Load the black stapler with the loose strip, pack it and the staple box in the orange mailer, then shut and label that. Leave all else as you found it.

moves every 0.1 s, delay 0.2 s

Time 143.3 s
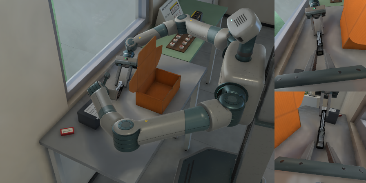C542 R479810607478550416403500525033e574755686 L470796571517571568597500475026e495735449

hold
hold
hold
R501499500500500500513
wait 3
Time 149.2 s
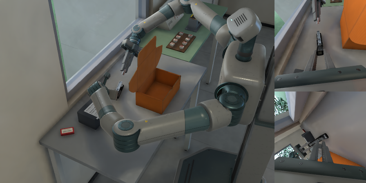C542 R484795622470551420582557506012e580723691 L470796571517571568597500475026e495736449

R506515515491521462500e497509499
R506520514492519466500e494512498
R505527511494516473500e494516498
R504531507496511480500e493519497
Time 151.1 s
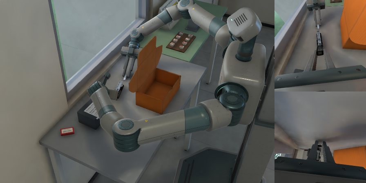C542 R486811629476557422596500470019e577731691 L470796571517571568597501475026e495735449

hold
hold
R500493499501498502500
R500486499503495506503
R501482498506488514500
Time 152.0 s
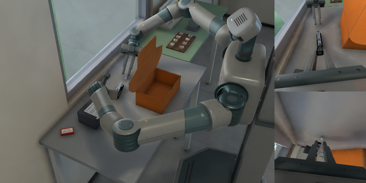C542 R486805629478559423596526492022e579730691 L470796571517571568597501475026e495735449

R501489498513470534500
R501491498513469535500
R501493498513469535500
R501495498513468534500
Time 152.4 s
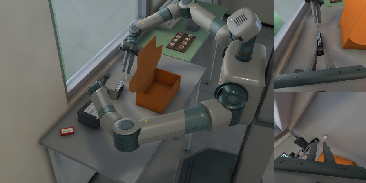C542 R486802628480562424577558527022e579731692 L470796571517571568597500475026e495735449

R500496499512468534500
R500496499512468534500
R501497498512468534500e496507498
R501497498511467533500
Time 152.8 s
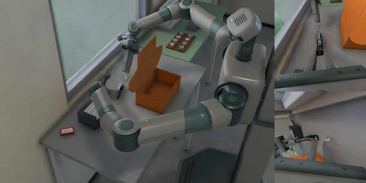C542 R486801628483565426536574556022e579734692 L470796571517571568597500475026e495735449

R501498498511467533500
R500499498510466533500
R501500498510466533500
R501500498510466532500
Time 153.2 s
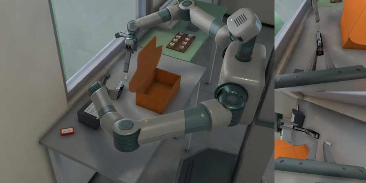C542 R486801627486567428486571569022e578736691 L470796571517571568597500475026e495735449

R501500498510466532500
R501501498510467531500e493507496
R500502498509467530500
R501503498508468529500
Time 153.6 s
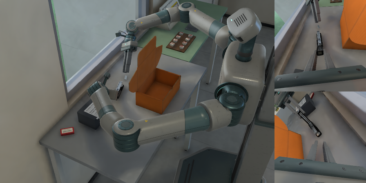C542 R486801627488570430440551561022e577739691 L470796571517571568597500475026e495735449

R501504498507468528500
R501504499507469527500
R500504499507469526500
R501503499507472524500
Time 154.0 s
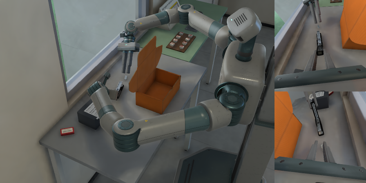C542 R486803626490572431411524538022e576741690 L470796571517571568597500475026e495735449

R500503499506475521500
R501502499504483515500
R501501499
hold
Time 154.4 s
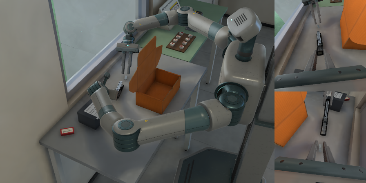C542 R486804626492574433401503516022e575744689 L470796571517571568597500475026e495735449

hold
hold
hold
R501507500500499500500e495501497
R501514500501497500500
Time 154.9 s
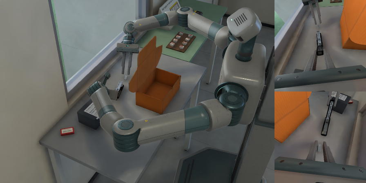C542 R486804626491574433401500513022e575744689 L470796571517571568597500475026e495735449

R501519500
R501518500
R501513500500499500500
hold
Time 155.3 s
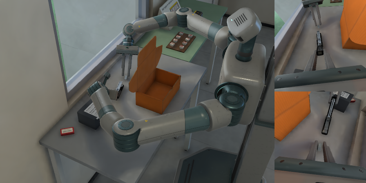C542 R486809626493575434401500510022e574745688 L470796571517571568597500475026e495735449

hold
R501500499500500500497
hold
R501499500500500500497
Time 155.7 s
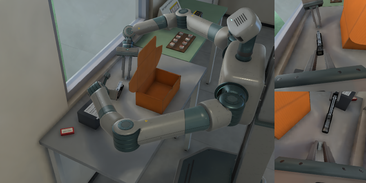C542 R486811626493574433400500510019e574747688 L470796571517571568597500475026e495735449

hold
R501499500500500500497
hold
R501499499500500500497
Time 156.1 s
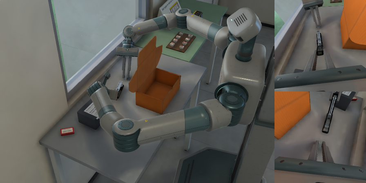C542 R486811626493574433400500510013e574747688 L470796571517571568597500475026e495735449

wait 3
R500487500
R500476499
R499465497
R498464491501501500500
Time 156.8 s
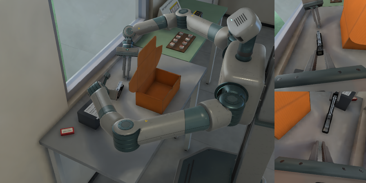C542 R486809626494574433400500510013e574745688 L470796571517571568597500475026e495735449

R494470479503503499500
R490480467504505499500
R485489455505507499500e478484486
R483495449505508499500
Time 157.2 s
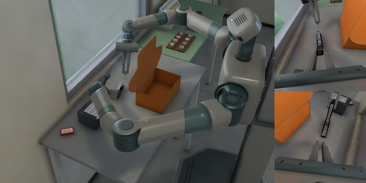C542 R485799623493575435401500512013e572740687 L470796571517571568597501475026e495735449

R483498448506509499500
R485500451505508499500
R489506464504506500500
R493511477502504500500
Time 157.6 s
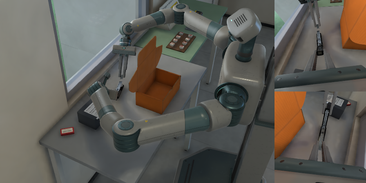C542 R480798608488579440402501520013e564735682 L470796571517571568597500475026e495735449

R497510489
hold
hold
R501500499
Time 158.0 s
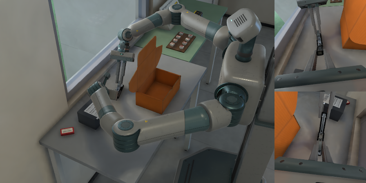C542 R477801600486581443403501525013e561735679 L470796571517571568597500475026e495735449

hold
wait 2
R502500500501500501500
R502501500
R502502500
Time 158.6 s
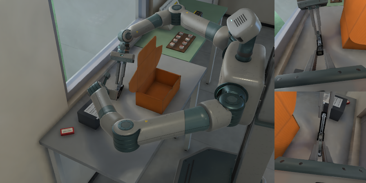C542 R477801600486581443403500525013e561736679 L470796571517571568597500475026e495735449

hold
R501501500
hold
hold
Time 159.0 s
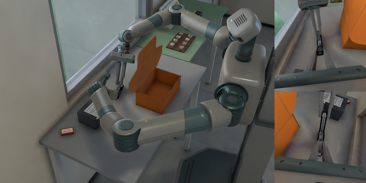C542 R478802600485581443403500525013e562736679 L470796571517571568597500475026e495735449

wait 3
R501500500
hold
hold
R501500500
hold
R501500501
hold
R501500500
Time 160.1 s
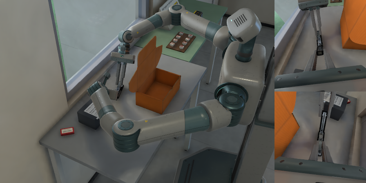C542 R478802600485581443403499525013e562736679 L470796571517571568597500475026e495735449

hold
hold
R501500500500500500506
hold
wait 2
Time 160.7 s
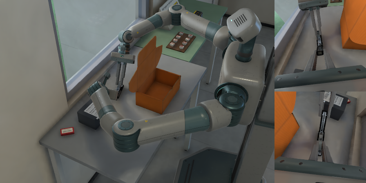C542 R478803600485581443403500525019e562736679 L470796571517571568597500475026e495735449

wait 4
R501498499
hold
hold
hold
R501499500500500500511
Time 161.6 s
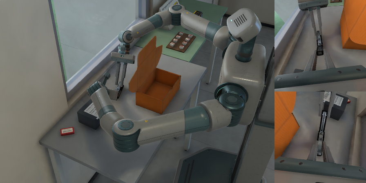C542 R478802600485581443403500525019e562736679 L470796571517571568597500475026e495735449

hold
hold
hold
R501500500499500500516
R502503503494500502500
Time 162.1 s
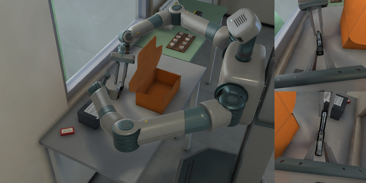C542 R478802600485581443403500525030e562736679 L470796571517571568597500475026e495735449

R502507506489500503500
R503510509485500504500
R503511511482500505500
R504512511481500505500
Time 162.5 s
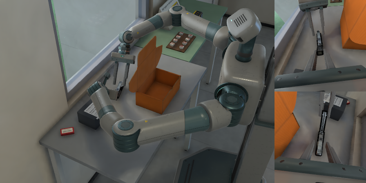C542 R478804601484577438403500525046e565742682 L470796571517571568597500475026e495735449

R504513512480500506500
R504512512481500506500
R503511512482501505500
R502507508487501504500
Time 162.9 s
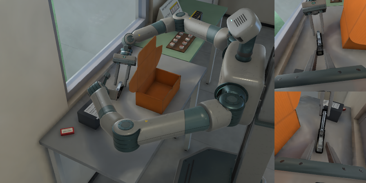C542 R479808605481562424403500524046e572755685 L470796571517571568597500475026e495735449

hold
hold
R501499500
hold
